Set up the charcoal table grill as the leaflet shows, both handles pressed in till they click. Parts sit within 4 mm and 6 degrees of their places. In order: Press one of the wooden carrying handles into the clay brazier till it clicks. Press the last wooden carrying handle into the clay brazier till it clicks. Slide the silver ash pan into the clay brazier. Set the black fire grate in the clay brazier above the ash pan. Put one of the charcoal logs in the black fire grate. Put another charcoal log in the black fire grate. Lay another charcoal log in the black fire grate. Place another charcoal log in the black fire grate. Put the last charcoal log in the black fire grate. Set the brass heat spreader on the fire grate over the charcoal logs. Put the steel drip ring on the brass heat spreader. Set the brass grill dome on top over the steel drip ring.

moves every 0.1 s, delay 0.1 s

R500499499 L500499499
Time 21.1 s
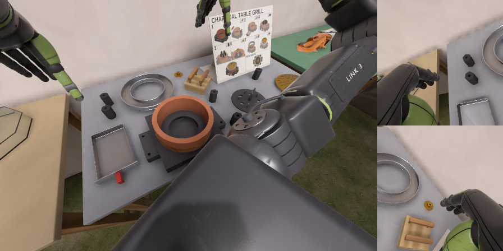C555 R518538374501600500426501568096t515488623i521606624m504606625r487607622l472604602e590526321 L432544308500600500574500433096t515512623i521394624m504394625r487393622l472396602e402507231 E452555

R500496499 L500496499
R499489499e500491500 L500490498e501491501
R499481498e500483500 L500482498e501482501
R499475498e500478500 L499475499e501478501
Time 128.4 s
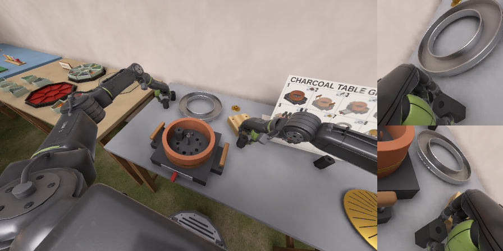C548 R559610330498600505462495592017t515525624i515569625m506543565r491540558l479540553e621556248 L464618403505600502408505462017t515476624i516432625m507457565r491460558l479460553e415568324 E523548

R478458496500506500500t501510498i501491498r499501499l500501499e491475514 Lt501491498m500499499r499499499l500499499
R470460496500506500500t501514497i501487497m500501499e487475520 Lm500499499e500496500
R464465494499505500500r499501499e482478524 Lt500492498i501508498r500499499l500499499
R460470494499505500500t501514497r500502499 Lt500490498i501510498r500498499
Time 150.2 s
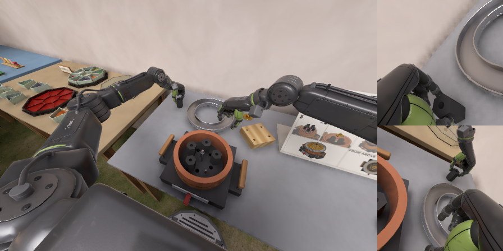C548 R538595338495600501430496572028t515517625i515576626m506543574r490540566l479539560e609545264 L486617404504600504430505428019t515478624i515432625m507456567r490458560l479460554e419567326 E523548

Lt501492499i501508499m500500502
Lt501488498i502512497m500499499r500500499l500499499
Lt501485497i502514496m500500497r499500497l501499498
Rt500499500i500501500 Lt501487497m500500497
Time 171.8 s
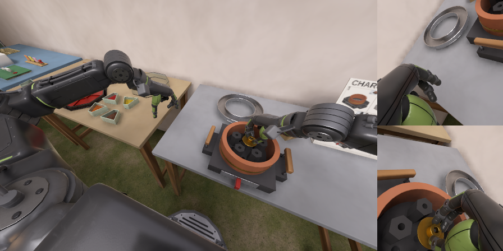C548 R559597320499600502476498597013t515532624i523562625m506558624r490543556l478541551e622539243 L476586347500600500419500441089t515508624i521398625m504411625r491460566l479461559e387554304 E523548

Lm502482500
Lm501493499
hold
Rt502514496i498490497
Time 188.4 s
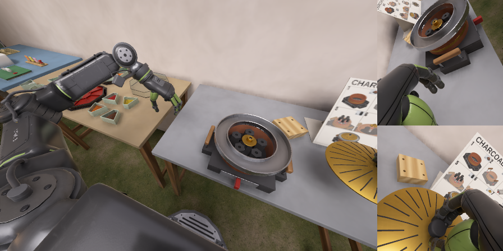C548 R628581287501600503532497595015t515531624i524563626m506557625r490543556l478542551e625551188 L476586347500600500401500514063t515492624i524414625m506414625r490460566l478461560e393558311 E523548

R451487520500489501500e506486524
R452487520500489501500e505483527
R452487520501489500500e504483529
R452490519500489500500e503484532
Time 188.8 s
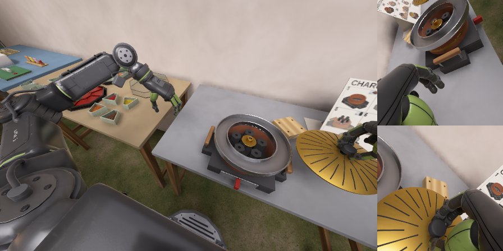C548 R606577296500600503515497599015t515531624i524563626m506557625r490543556l478542551e628544199 L476586346500600500401500514063t515492624i524414625m506414625r490460566l478461560e393558311 E523548

R452490520500489500500e501482536
R452491521500489501500e499482538 L499499499
R452491520500489501500e497484539
R453493520501489500500e494484540
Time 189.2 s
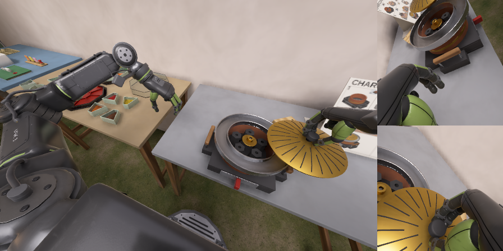C548 R585575306499600502498498600015t515531624i524563626m506557625r490543556l478542551e628537216 L476586346500600500401500514063t515492624i524414625m506414625r490460566l478461560e393558311 E523548

R452495520501489500500e491484541
R454498519500490501500e489487541
R457502518500490501500e488492539
R465505515501491500500e489496532
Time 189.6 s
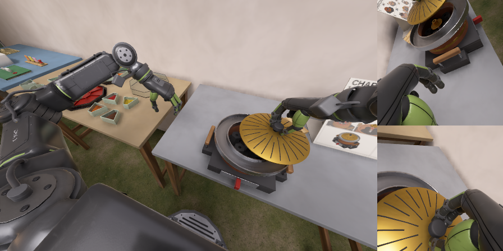C548 R565576315498600502482498598015t515531624i524563626m506557625r490543556l478542551e623531234 L476586346500600500401500514063t515492624i524414625m506414625r490460566l478461560e394558311 E523548

R478508508501494500500e493501520
R491507502500497501500e497503509
R498502499e500503503
hold
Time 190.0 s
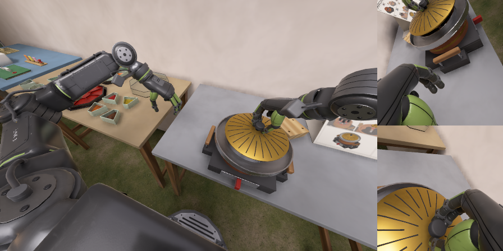C548 R559579318498600502476498597015t515531624i524563626m506557625r490543556l478542551e622531240 L476586346500600500401500514063t515492624i524414625m506414625r490460566l478461560e394558311 E523548

hold
hold
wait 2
R502498498
Rt502520494i497483494m500497499 L501499498
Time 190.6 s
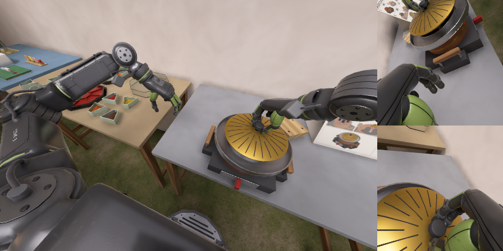C548 R559579318497600502476497597014t515531624i524563626m506557625r490543556l478542551e622532240 L476586346500600500401500514063t515492624i524414625m506414625r490460566l478461560e394558311 E523548

hold
hold
hold
R500498500t503517495i497485495m500498500
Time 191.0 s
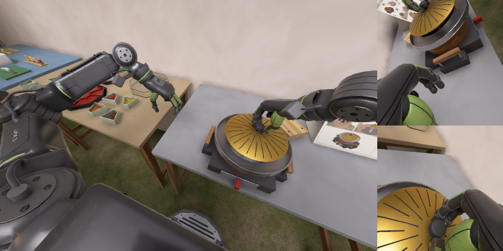C548 R559580318497600502476497597015t514531624i524563626m506557625r490543556l478542551e622532240 L476586346500600500401500514063t515492624i524414625m506414625r490460566l478461560e394558311 E523548

R501500500499500501500t503515495i497486495m500499500
R501501501498500502500
R500501501498500502500t502514496i498487496
R500502500t502513496m501500500
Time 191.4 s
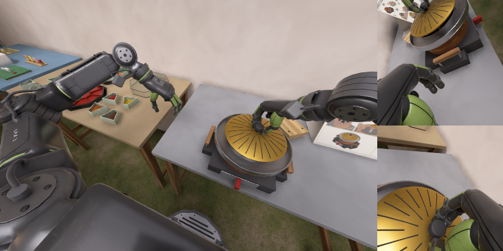C548 R559581319496600500476499597015t515531624i524564626m506557625r490543556l478542551e622533240 L476586346500600500401500514063t515492624i524414625m506414625r490460566l478461560e394558311 E523548

R500504499t502514496
R500505498
R500505498e500502501
R500502498e500499500
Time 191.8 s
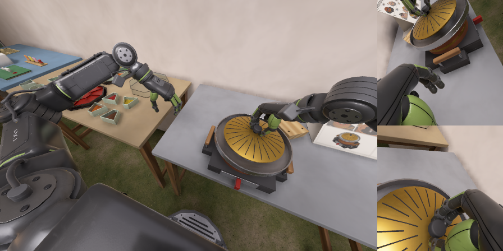C548 R559585319495600499476500597015t515531624i525564626m507558625r490543556l478542551e622535241 L476586346500600500401500514063t515492624i524414625m506414625r490460566l478461560e394558311 E523548

Re500500500
Rt502513496
hold
R500500499t502510497i498491497
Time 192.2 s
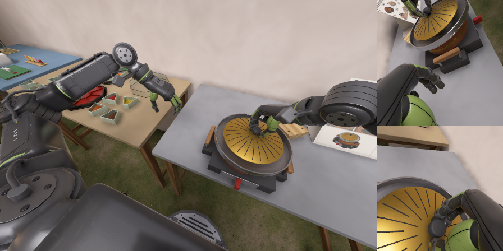C548 R559586319495600500476499597015t515530624i525563626m507558625r490543556l478542551e622535241 L476586346500600500401500514063t515492624i524414625m506414625r490460566l478461560e394558311 E523548

Rt501503499i499497499
R500499498t500499500i500502500m500502500
Rt500497500i500504500m500504500
Rt500495500i500505500m500506500
Rt500486500i500513499m500519500r500498504l501498502
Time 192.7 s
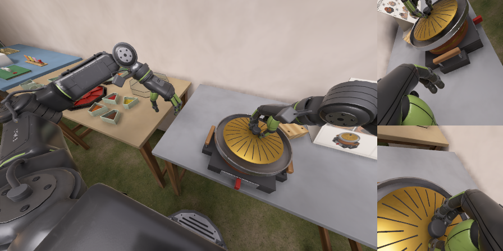C548 R559586319495600500476499597020t515528624i525566626m507560625r490543556l478542551e622535241 L476586346500600500401500514063t515492624i524414625m506414625r490460566l478461560e394558311 E523548

Rt500490500i499510500m500518500l501497503
Rt500494500i499506500m500511500r500498507l500499504
R501499499i499500500m500502500r500500504l500499503
Rm500498500r500500503
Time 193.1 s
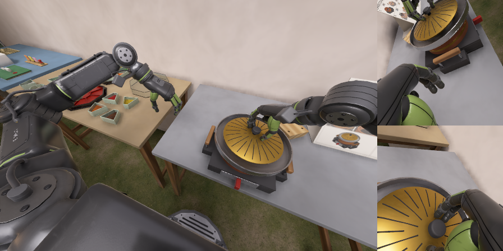C548 R559586319495600500476499597044t515518624i524576626m507577625r490541562l478540555e622535241 L476586346500600500401500514063t515492624i524414625m506414625r490460566l478461560e394558311 E523548

Rr500500502l500500502
Rr500500502l500500502
Rr500500502
Rr500500502l501500502
R500497499
R500491499r500499501l501500502
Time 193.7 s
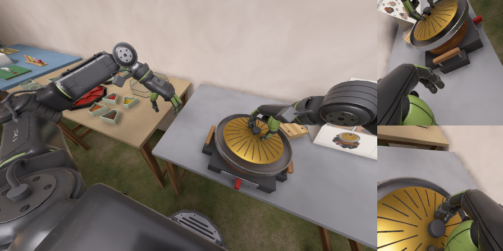C548 R559585319495600499476499597043t515518624i524576626m507575625r490541565l479539559e622535241 L476586346500600500401500514063t515492624i524414625m506414625r490460566l478461560e394558311 E523548

R501483498r500499501l500500501
R504475494e499488493
R509472490
R518479480500500499500
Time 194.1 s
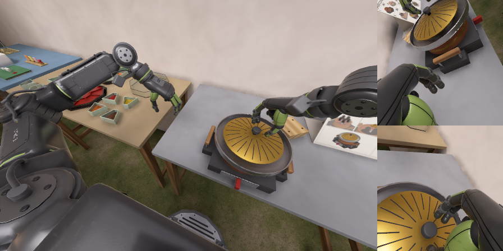C548 R561576317495600500476499597043t515518624i524576626m507575625r490540566l479539560e622531238 L476586346500600500401500514063t515492624i524414625m506414625r490460566l478461560e394558311 E523548

R528488470
R534498464500500499500
R536505462
R536510461500500499500
